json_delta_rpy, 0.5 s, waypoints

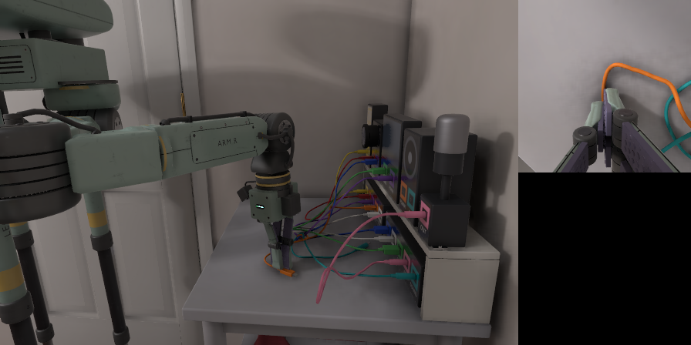R 608 -53 23, 5 -4 -100, 53 85 -1, 0. Base. Camera 659 -620 350, -14 96 -26, 99 13 -4

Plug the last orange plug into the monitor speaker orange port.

{"arm": {"position": {"x": 0.0, "y": 0.2, "z": 5.4}, "rotation": {"roll": 0.2, "pitch": 0.3, "yaw": 0.0}}}
